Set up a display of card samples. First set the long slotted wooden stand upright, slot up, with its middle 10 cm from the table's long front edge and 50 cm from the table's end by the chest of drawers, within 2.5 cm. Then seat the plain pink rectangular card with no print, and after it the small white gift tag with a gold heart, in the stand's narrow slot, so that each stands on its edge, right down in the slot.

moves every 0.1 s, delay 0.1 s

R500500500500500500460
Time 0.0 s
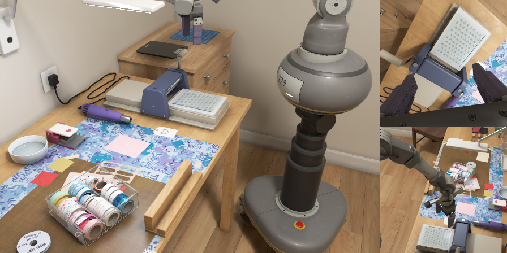C533 R502620583500600500538500408094e566506577

R497504495500502501460
R492510487500505502460
R485519475500509504500
R478528463500513507500
R473535455500516508460
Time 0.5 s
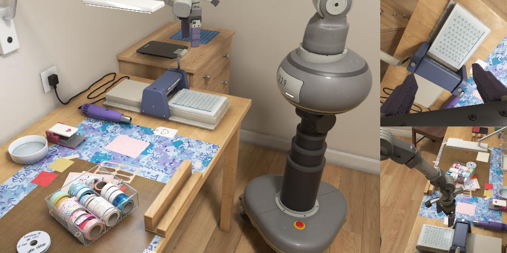C533 R500622580499600500534500406082e564507575

R471539450500518509460
R470541448500518510460
R469541447501519510460
R470542448501519511471
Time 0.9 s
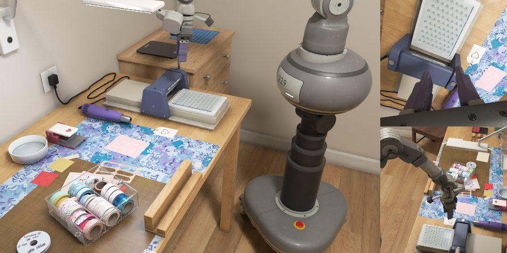C533 R492634566490600501516503401029e556514566

R470544450501520511500
R471547453500521511500
R472549458500520511500
R474553464500519511500
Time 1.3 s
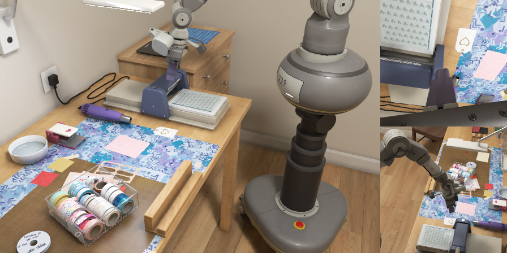C533 R483647550481598505495504400000e549525550

R475558471500517510500
R478563481501515509500
R481567491501515509500
R486563498500513508500
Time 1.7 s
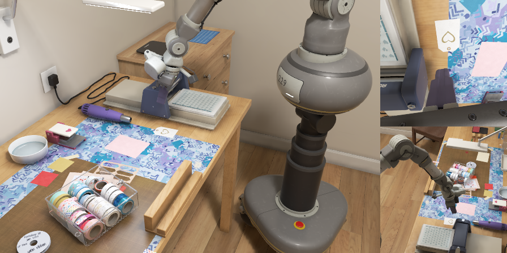C533 R475665540473596509475502403000e544542536

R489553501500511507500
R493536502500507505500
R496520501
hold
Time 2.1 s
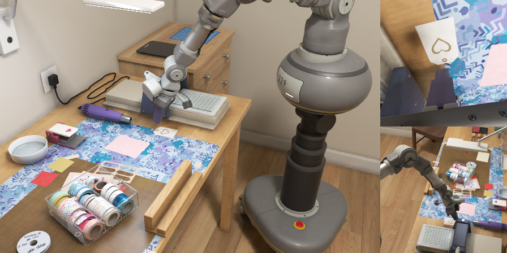C533 R471682539468594513463501407000e540559529

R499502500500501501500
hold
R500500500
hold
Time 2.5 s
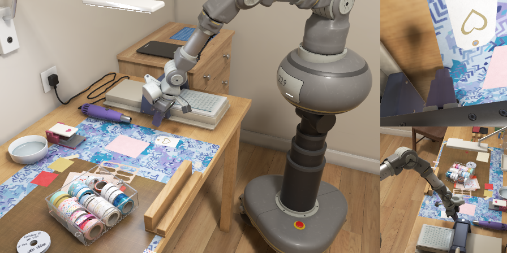C533 R470685539467593514461500408000e540562528

R501500493
R502501481
R503502467
R504503455
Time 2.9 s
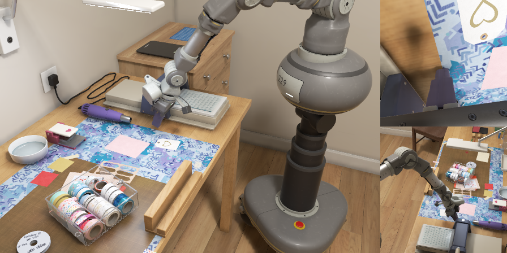C533 R471685538467593514461500408000e541562527

R504506457
R503510469
R502513483
R501513493
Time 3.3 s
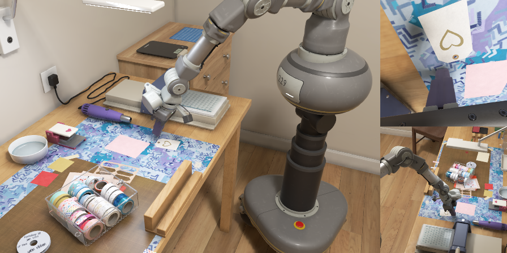C533 R472686525467593514461500408000e545566519

R507510496
R515506496500502500500
R525506494500503500500
R533506493500504499500
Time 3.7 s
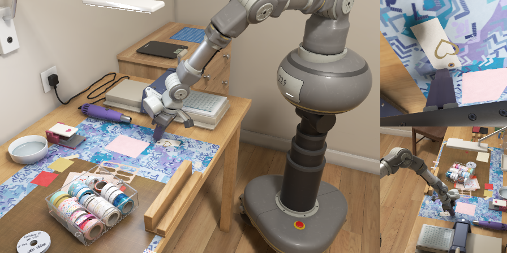C533 R473689523466593514461500408000e546568517

R537506492500504499500
R538507493500504498500
R539507492500504498500
R539507492500505498500
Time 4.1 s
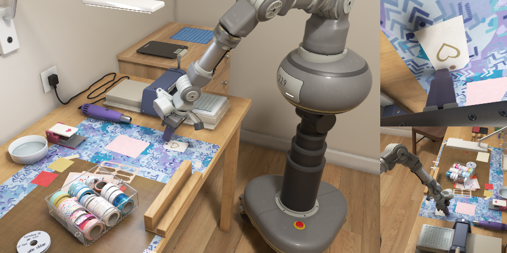C533 R482689521466593515457499410000e551565512

R540507492500505498500
R540506492500505498500
R541507492500504498500
R541507493500504498500
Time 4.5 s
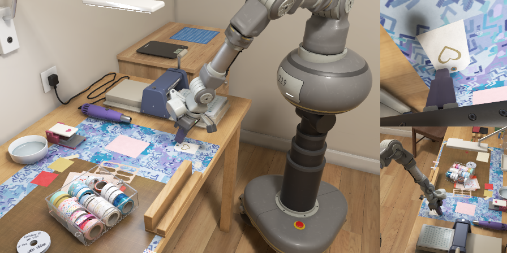C533 R493689519467593517453499412000e557562506

R540507493500504498500
R540507493500505497500
R540507492500505498500
R540507492500505498500
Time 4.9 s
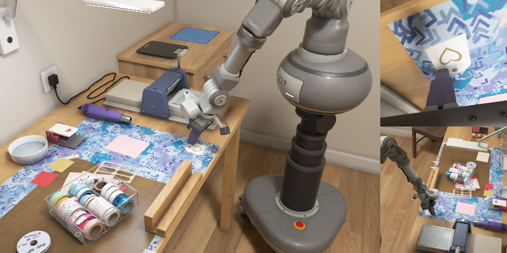C533 R504689517467593518449499414000e563560501

R539507493501504498500
R538506493501504498500
R530506495
R520507497
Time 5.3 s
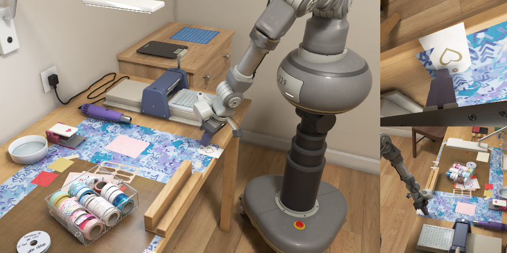C533 R515689515469593520445499417000e571558497

hold
hold
R505506500
hold
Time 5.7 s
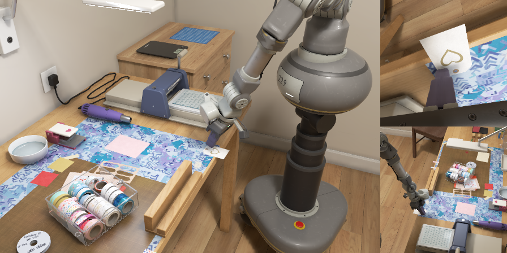C533 R519689514469593520443499418000e573558495

hold
R504503500
R504498500
R499491501501496498500
R489485501504491499500
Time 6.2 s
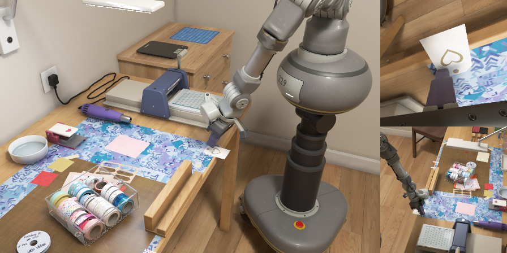C533 R520689514470593520444500417000e574558495

R479481503506485499500
R472482503508481498500
R468486503509478498500
R465491504509477498500
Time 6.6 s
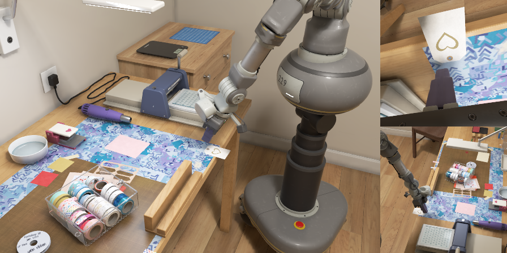C533 R514683515468592521457506410000e573555496

R464495503510476499500
R463498504510476499500
R462499504510476499500
R462499504509476498500
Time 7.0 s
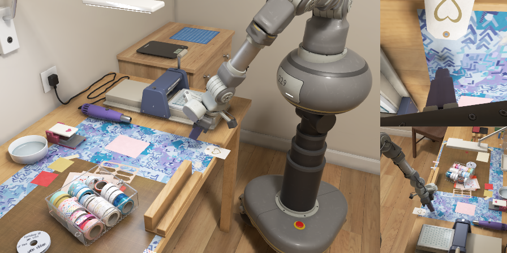C533 R503682515464591523481517403000e570557498

R462499503509477498500
R462499503509476499500
R462499502509476499500
R462499503509476499500
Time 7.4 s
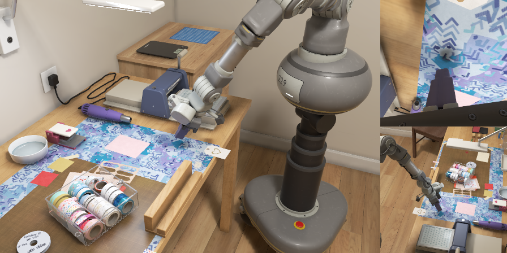C533 R491682516460589522507527404000e564560501

R462499502509476499500
R462499503510477499500
R462499502509477499500
R462499502509477499500
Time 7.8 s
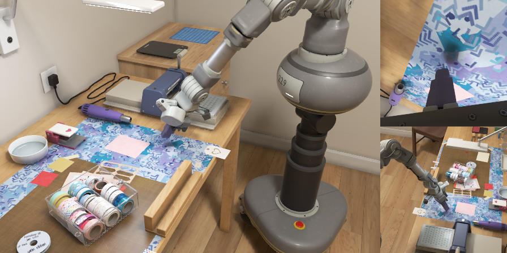C533 R479682517456587521531536412000e558563505

R462499502509476498500
R462499502509476499500
R463499501509476499500
R463500501509476499500
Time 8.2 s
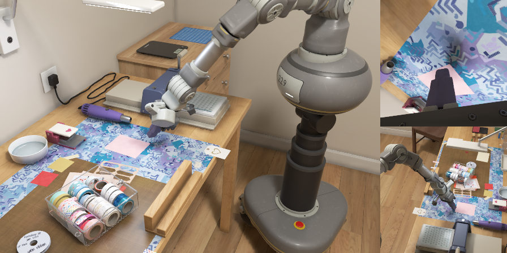C533 R467682517453586518552544427000e551567511

R463500501509476498500
R463499502509476498500
R463499502509476498500
R463500502509476499500
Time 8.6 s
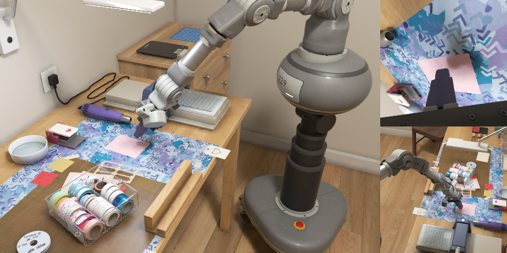C533 R456682517450586514570549448000e544571519

R462501501509477499500
R462504501509477499500
R463506501508478499500
R465508502507480499500
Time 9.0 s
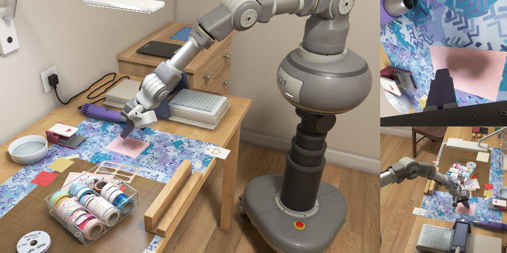C533 R444682517449585510581552472000e538578529

R473507502505485500500
R483505502
hold
hold
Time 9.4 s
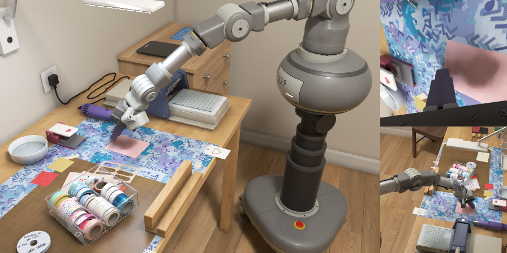C533 R436685517448585507584553488000e534590537

R500500500500500500500
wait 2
R501501500
R501506501
R501512502
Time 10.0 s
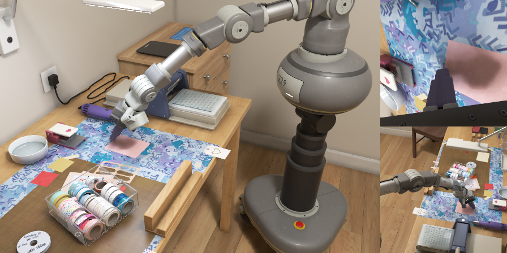C533 R435685517448585507584553488000e534591538

R501514502
R502513501
R506509498500499500500
R513507494
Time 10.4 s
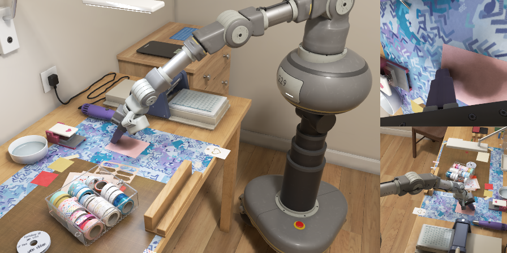C533 R436689518448585507584553488000e535595538

R521506490500498499500
R529506487500498498500
R533506486500498497500
R536506485500498496500
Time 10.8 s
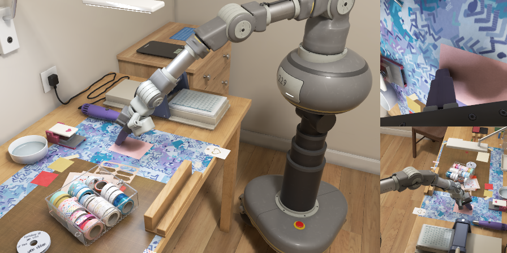C533 R441689515447585506584553490000e535589535

R536506485500498497500
R536506486500497497500
R536506485500497497500
R536506485500497496500
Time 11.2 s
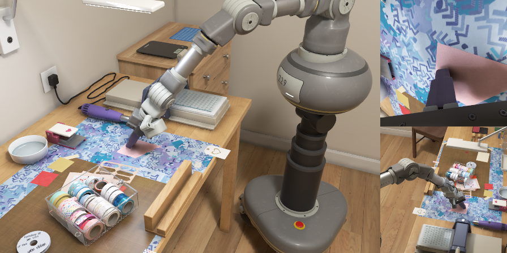C533 R451689511448585504585552492000e538580527

R536506485
R536506485500498496500
R536506485500498496500
R536506484500497497500
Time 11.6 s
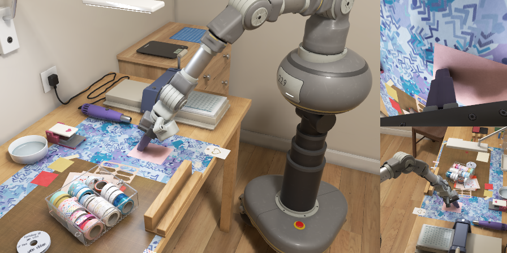C533 R461689507450586503586550495000e543575520

R536506485500497497500
R536506485
R534506486500498497500
R530506487500498496500
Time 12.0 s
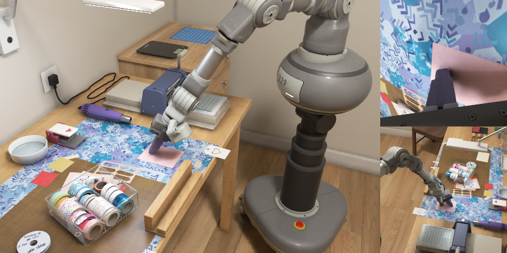C533 R471689502451587502587549497000e549570513

R523506491
hold
hold
hold
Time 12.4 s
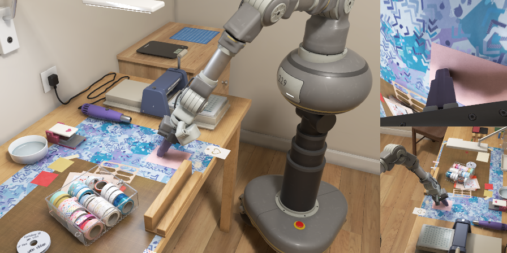C533 R477689500452588501588548498000e552568510

hold
R512506496
R520506492
R529506488
R532506487500500497500
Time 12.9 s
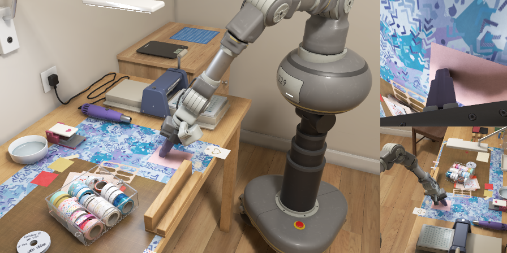C533 R480689499452588501588548498000e554568508

R533506487
R535506486500500497500
R535506485500501497500
R534506485
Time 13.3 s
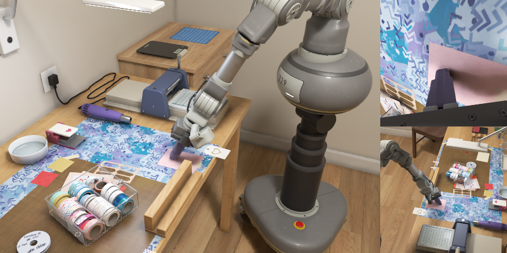C533 R489689495453588501588547498000e560566503

R534506485500500497500
R535506486
R535506485500500497500
R534506487
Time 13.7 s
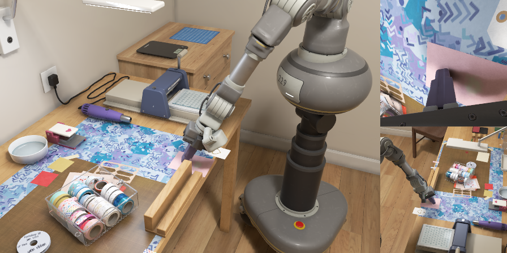C533 R498689491454589501589546498000e568564497

R533506487500501497500
R530506488
R521506491
hold
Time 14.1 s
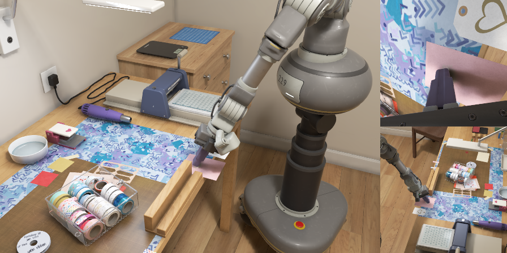C533 R507689488455589502589545497000e575563493

R507506497
hold
hold
R504501499
R503495499499500497500
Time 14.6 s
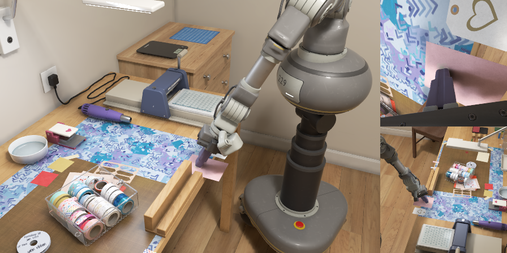C533 R509689487455589502589545497000e577563492

R502483499498502495500
R499470499495504493500
R496455494492508489500
R493448484489511486540
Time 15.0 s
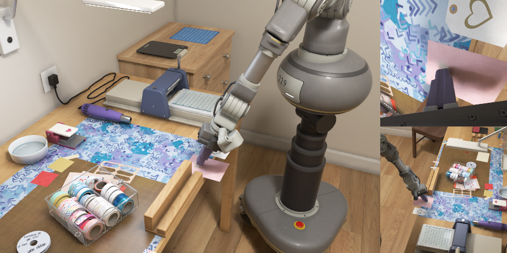C533 R510687487458591501591542496000e574558495

R487452467488512484540
R480463452487512484540
R476478440488511485540
R473491434488511486540
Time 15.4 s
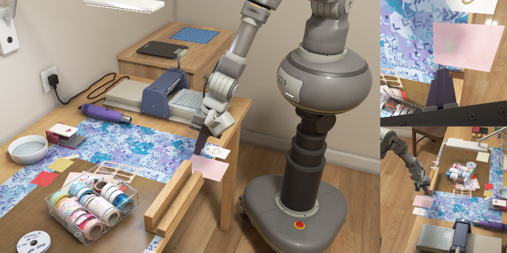C533 R507672479472596495594526480006e560545511

R472500431489510487540
R473504432489510488532
R477505442491508490500
R482504455492506492500
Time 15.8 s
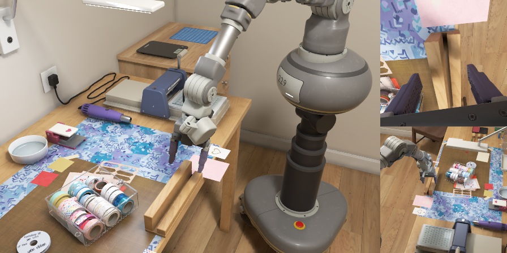C533 R499670458486598487594509467078e551558514

R489502472
R494501485
hold
hold
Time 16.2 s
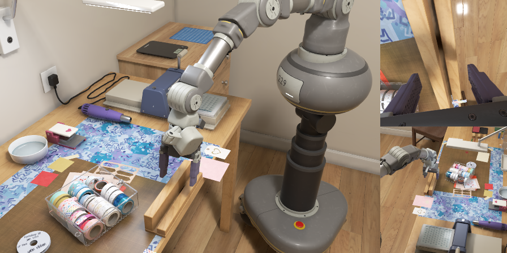C533 R494671447492598482593500462078e549573513

hold
hold
R500508500
R500516500500501500500
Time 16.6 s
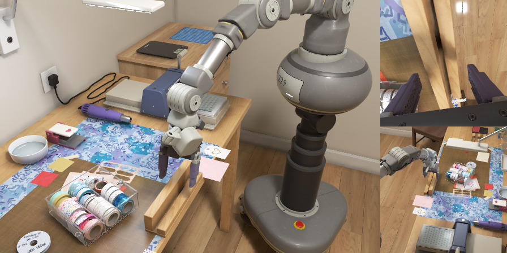C533 R494671446492598481593500462078e549573513

R500527500
R500533500
R500533500
R500530500
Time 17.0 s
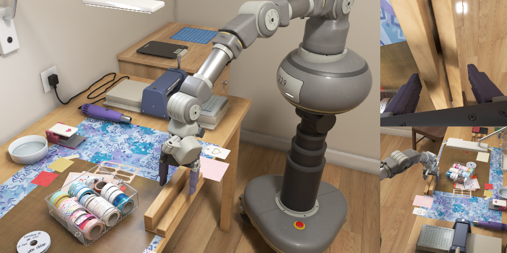C533 R494679446492598481592500461078e549580512

R500525500
R501520500
R501513500
R501507500
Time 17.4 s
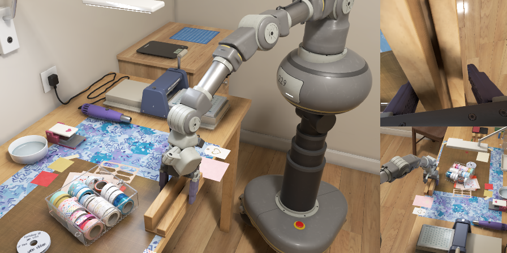C533 R494687446492598481592500461078e550589512

hold
R500500500500500500467
R500500500
hold
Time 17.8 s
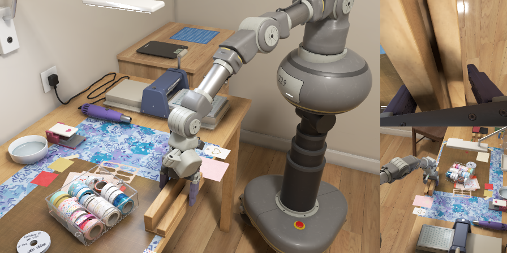C533 R494688446492598481592500461078e550591511

hold
hold
hold
R500499501
R500494501
